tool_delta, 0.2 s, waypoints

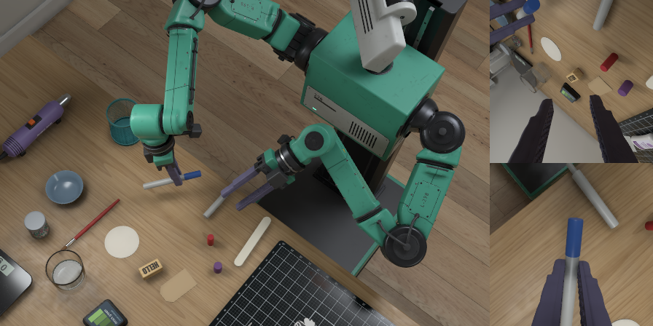R -84 1488 726, 23 97 -9, 12 -11 -99, 13. L 46 1421 643, -74 57 -35, 67 68 -29, 40. Camera 1571, 4 89 46, 100 -5 0

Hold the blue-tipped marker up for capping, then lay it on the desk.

R497496508505493483487 L493512499491509506500
